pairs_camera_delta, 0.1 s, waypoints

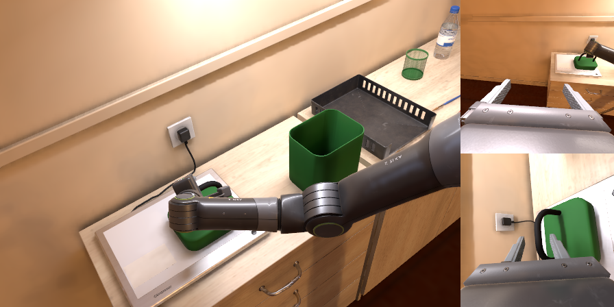R -87 98 1026, 4 -14 99, 44 89 10, 52. L -117 367 362, -53 -3 84, 78 -41 48, 110. Camera 940, -11 -72 -68

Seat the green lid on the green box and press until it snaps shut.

R: position x=+3 y=-9 z=+65 rotation rx=-0.4 ry=+0.0 rz=+0.1 | L: position x=+0 y=+0 z=+0 rotation rx=-0.1 ry=-0.1 rz=+0.1
